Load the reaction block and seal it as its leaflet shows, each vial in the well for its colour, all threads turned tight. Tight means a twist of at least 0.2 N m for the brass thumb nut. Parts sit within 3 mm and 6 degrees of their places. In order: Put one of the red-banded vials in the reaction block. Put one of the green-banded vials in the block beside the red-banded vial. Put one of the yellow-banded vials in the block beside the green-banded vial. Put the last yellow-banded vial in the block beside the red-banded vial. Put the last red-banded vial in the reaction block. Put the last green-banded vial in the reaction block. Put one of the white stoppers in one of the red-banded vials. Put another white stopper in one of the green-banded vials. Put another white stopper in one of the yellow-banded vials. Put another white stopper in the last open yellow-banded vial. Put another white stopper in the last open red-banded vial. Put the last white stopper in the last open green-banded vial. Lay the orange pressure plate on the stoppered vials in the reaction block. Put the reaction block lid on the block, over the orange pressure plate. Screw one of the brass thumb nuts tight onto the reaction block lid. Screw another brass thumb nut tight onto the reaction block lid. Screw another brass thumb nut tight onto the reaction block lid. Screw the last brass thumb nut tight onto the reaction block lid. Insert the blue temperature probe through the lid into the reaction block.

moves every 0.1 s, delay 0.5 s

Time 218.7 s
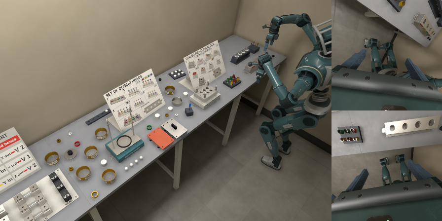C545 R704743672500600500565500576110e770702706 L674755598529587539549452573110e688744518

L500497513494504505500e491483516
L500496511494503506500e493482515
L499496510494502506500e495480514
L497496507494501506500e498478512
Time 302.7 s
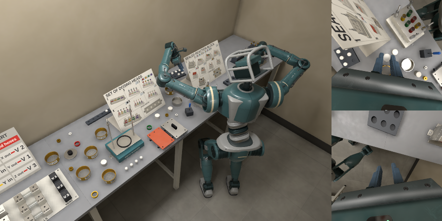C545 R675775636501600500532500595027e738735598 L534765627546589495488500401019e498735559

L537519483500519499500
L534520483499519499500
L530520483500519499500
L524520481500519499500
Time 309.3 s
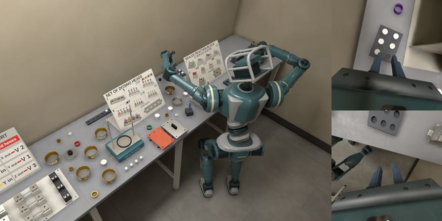C545 R675775636501600500532500595027e738735598 L517799676533589533571500429027e509743584

hold
hold
L501510499
L501520498
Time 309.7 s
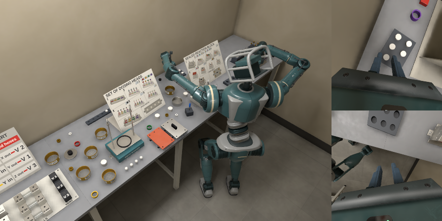C545 R675775636501600500532500595027e738735598 L515803683528588537580500440027e512746589

L500522498
L500516499
L500509500
hold
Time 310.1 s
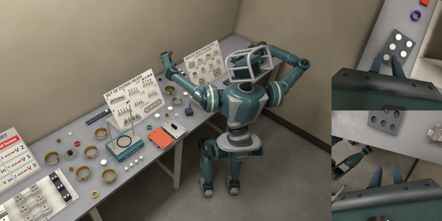C545 R675775636501600500532500595027e738735598 L515803683528588538580500440027e512746589

hold
L500500500500499500486
hold
L500500500
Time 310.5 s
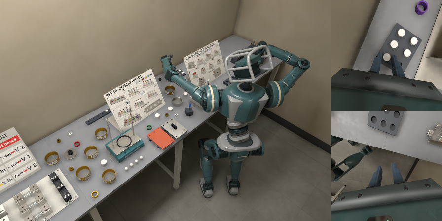C545 R675775636501600500532500595027e738735598 L515812682528588538580500440027e512749589

hold
hold
L500500500500500501493
hold
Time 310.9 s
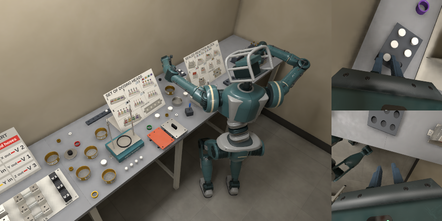C545 R675775636501600500532500595027e738735598 L515812682528588538581500441020e512749589

hold
L500493500
L500484499500501499500
L501477495500502500500
L502471489500504500500
L504466480500508500500
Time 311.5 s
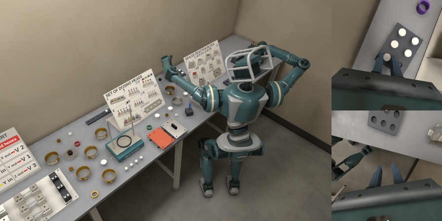C545 R675775636501600500532500595027e738735598 L515812682527589538581501441019e512749589

L505463472500511500500
L506462467500512500500e486481473
L507463464499514500500
L509467461499516499500
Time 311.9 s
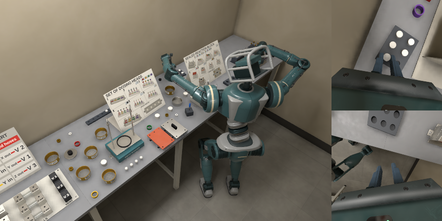C545 R675775636501600500532500595027e738735598 L515806681528588538580500440019e511746587

L510473459500517499500
L512480457500518500500
L514486456499519500500
L514492456499520500500
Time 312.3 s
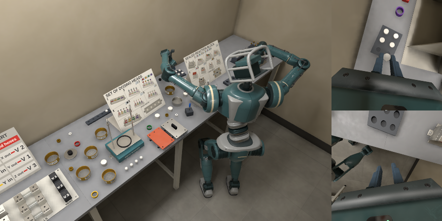C545 R675775636501600500532500595027e738735598 L517791670532588534571501429019e505739577

L514497458499520500500
L516499459499520500500
L518500461500519499500e494506482
L520501464500519499500
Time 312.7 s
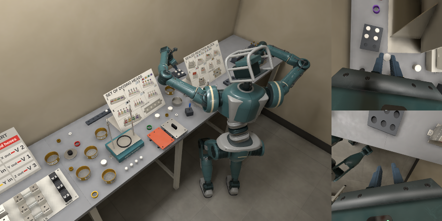C545 R675775636501600500532500595027e738735598 L522779653540588525551501414019e499737564

L522501468499520500500
L524502473499519500500
L526503476500519499500
L529504479500520499500
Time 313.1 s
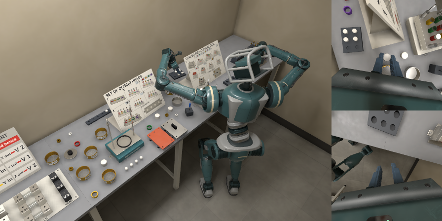C545 R675775636501600500532500595027e738735598 L528777634545589512524500403019e495740554

L531504483499519500500
L533504486499519500500
L534504489500519500500
L536504490500519499500e510485521
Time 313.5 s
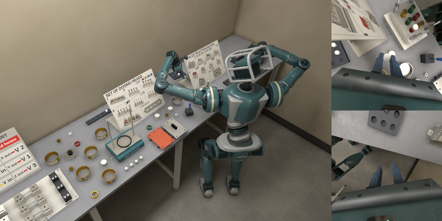C545 R675775636501600500532500595027e738735598 L538777620547588498496500400019e494742550

L536505490500518499500
L535506490500518500500
L535508490500517500500
L527510491500511499500
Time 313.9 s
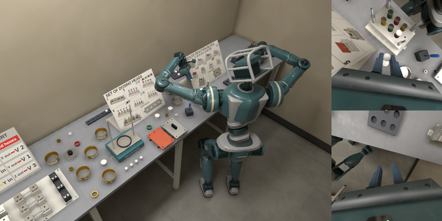C545 R675775636501600500533500595027e738735598 L551779613544588484467500406019e495740554

L518512491500505499500
L508508495
hold
hold
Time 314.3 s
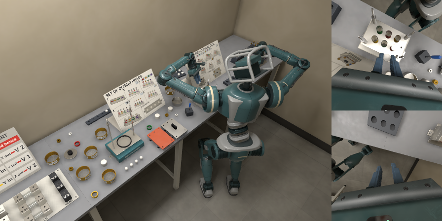C545 R675775636501600500532500595027e738735598 L567781608538588472441500419019e500734564

hold
L501501500
L502503501
L502505501
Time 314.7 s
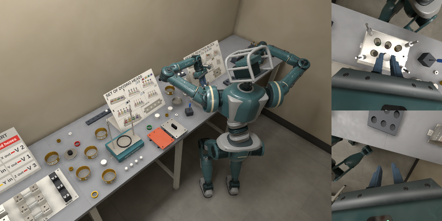C545 R675775636501600500532500595027e738735598 L575786605535588468433500426019e503733570

L501505501
L501505500501500500500
L500506500
L500506500
L500506500
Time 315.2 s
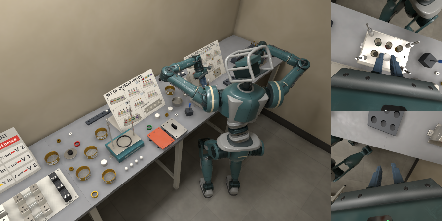C545 R675775636501600500532500595027e738735598 L576786605535588468433500425019e503733570

L500505500
L500500500
hold
hold
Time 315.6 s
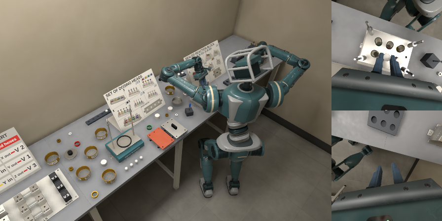C545 R675775636501600500532500595027e738735598 L576789606535588469433501425019e503734571

hold
hold
hold
L500500500500500500510
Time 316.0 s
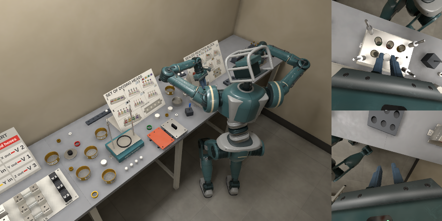C545 R675775636501600500532500595027e738735598 L576790606535588469433501425019e503734571

L500500500500500500508
L500500500500500500505
L497494501500499500500
L493484503500496500500
L485484506500491500500
L475493509500486500500
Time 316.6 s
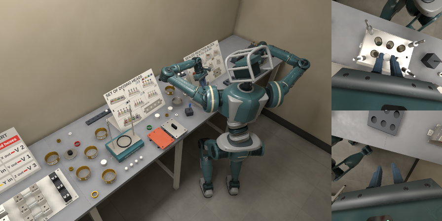C545 R675775636501600500532500595027e738735598 L576790606535588469433501425023e503734571

L469499511500482500500
L468501511499481500500
L470501511499482501500
L470501511500482501500
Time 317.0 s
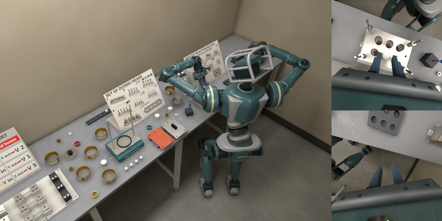C545 R675775636501600500532500595027e738735598 L575787606536588470435501424028e502734569

L470502510500482500500
L470502509500482500500
L470502511500482501500
L471502513500482501500
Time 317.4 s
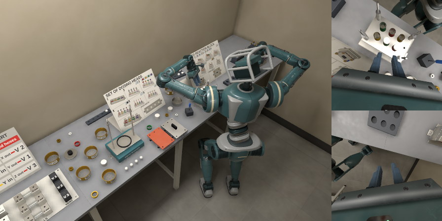C545 R675775636501600500532500595027e738735598 L562785610543588479456500410028e497738559

L471504519500482500500
L471505527500483500500e501497502
L475507535500486500500e504490514
L482508542500489500500
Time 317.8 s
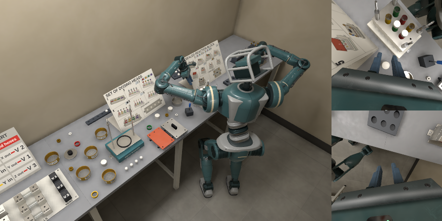C545 R675775636501600500532500595027e738735598 L549786614547588492482500402028e493744551

L489511546500492501500
L494511548500494501500
L496511548501494500500
L498512546501494500500
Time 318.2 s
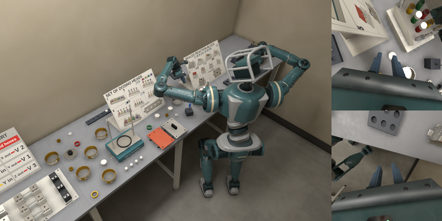C545 R675775636501600500532500595027e738735598 L536787623547588504509499400028e493746548

L500514544500493500500
L501514544500491500500
L502515544501490500500
L502515543501490500500
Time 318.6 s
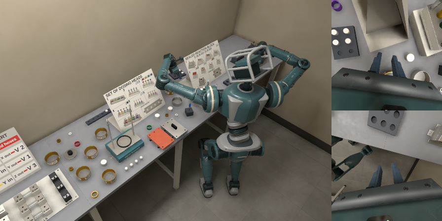C545 R675775636501600500532500595027e738735598 L530791642546588510523499403028e497741562

L502514537501491500500
L503511529500493500500
L502506518500495500500
hold
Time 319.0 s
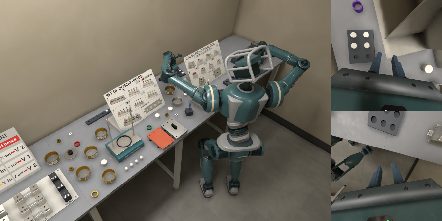C545 R675775636501600500532500595027e738735598 L529796661544588515534499406028e505742579

hold
hold
L500502500
L500511500
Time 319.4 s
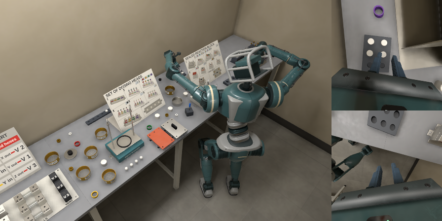C545 R675775636501600500532500595027e738735598 L529802677542588521546499411028e515746592

L501520499501500501500e498505500
L501522499e498505499
L500518500e500506500
L500510500
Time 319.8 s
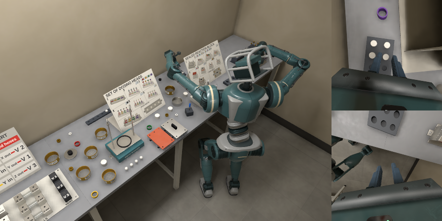C545 R675775636501600500532500595027e738735598 L529802679542588522547499412028e516747593

L500503500
hold
L500500500500500500485
hold
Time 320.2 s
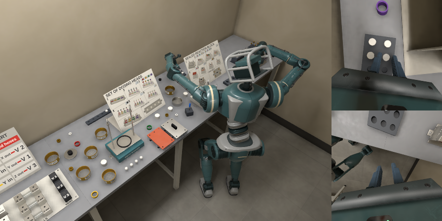C545 R675775636501600500532500595027e738735598 L530809679541589523547501412028e515749593

hold
hold
hold
L500500500500500500492
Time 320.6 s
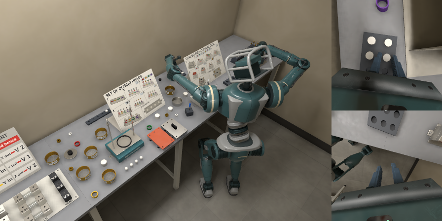C545 R675775636501600500532500595027e738735598 L530812679541589523547501412028e516750593

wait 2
L500492500
L499485499
L499479492500501500500
L499478483500503500500
L498477470500505500500
L497478459500506499500
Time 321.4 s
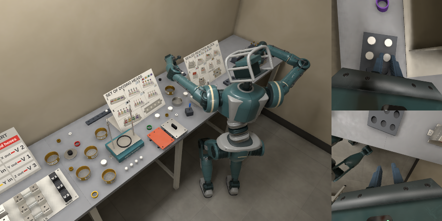C545 R675775636501600500532500595027e738735598 L530812679541588523547501412019e516750593

L496478454500507499500
L497479453499508500500
L498479453499509500500
L500479454500511500500e484498462
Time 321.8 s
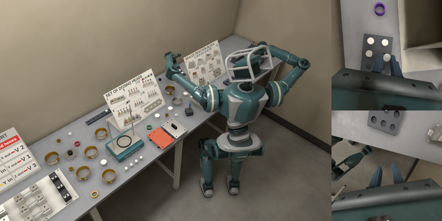C545 R675775636501600500532500595027e738735598 L529804675541589522546501411019e512745589

L502479454500513500500e488498467
L504478453499516500500e490502470
L506480456499518500500
L508481459499519500500
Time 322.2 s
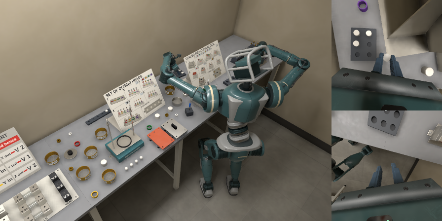C545 R675775636501600500532500595027e738735598 L528795656543588518537501407019e501741572

L511482462499520500500
L514484466499519500500
L521486471499519500500
L529487475499519499500
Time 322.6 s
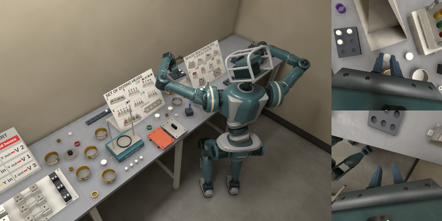C545 R675775636501600500532500595027e738735598 L529786636546588510519501402019e495741556

L538490483499518499500
L545494490500517500500e508482518
L547498496500516500500e511480524
L546501499500515499500e514481528
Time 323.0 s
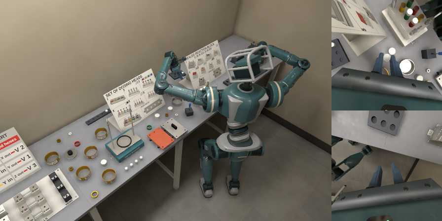C545 R675775636501600500532500595027e738735598 L534778619546588496491501400019e493743549

L540504500500517499500
L531505500500518499500
L525507500500519499500
L521507500500518499500
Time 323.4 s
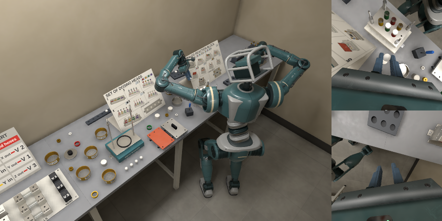C545 R675775636501600500532500595027e738735598 L550774612544588483464500407019e495738554

L518508500500518500500
L515508500500518500500
L512508500500519500500
L511509499500519500500
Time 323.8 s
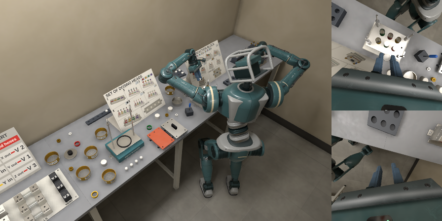C545 R675775636501600500532500595027e738735598 L567775611538588472441500419019e502731566

L510509499501518500500e515497517
L509509500501518500500
L508508500500518500500
L508508500500518500500
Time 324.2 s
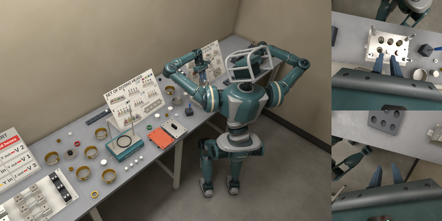C545 R675775636501600500532500595027e738735598 L575778612529588463421500439019e508729577

L507507500500514500500
L505505500500510500500
L502502500
hold
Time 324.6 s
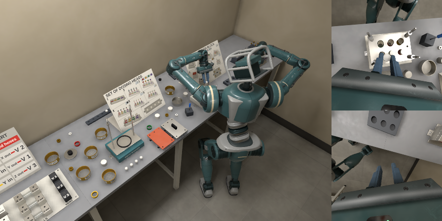C545 R675775636501600500532500595027e738735598 L579782611517588457407500463019e515729585

hold
L500501500
L500504500
L500506500
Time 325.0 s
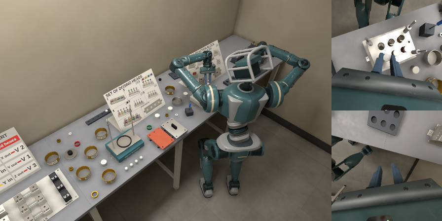C545 R675775636501600500532500595027e738735598 L582785611507588453401500484019e520730590

L500506500
L500505500
L500505500
L500505500
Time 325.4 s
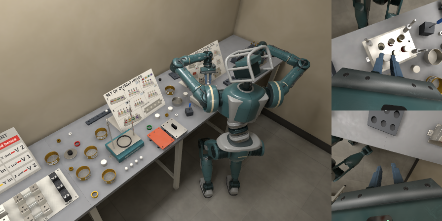C545 R675775636501600500532500595027e738735598 L582785611507588454401500485019e520730591

L500506500
L500505500
L500500500
hold
